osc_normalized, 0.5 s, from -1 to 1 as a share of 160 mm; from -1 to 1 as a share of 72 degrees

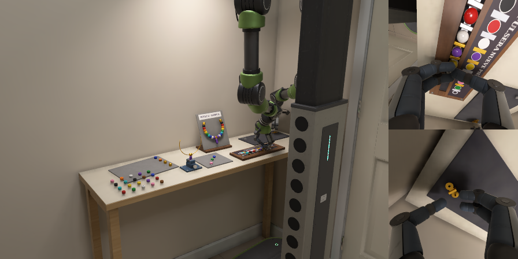R 435 -420 833, 3 4 -100, -64 77 2, 21, tips 0 -20 129, 12 18 131, -12 18 130. L 260 -117 826, -4 -13 -99, 99 10 -5, 0, tips 0 5 128, 12 -6 129, -12 -4 130. Base. Camera -921 1343 1487, 74 -61 -29, -63 -77 -1

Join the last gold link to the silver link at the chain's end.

[-0.002, 0.004, 0.004, 0.000, 0.000, 0.000, 0.67, 0.000, 0.000, 0.000, 0.000, 0.000, 0.000, 0.000, 0.000, 0.000, -0.005, -0.001, -0.083, 0.000, 0.000, 0.000, 1.00, 0.000, 0.000, 0.000, 0.000, 0.000, 0.000, 0.000, 0.000, 0.000, 0.000, 0.000, 0.000]
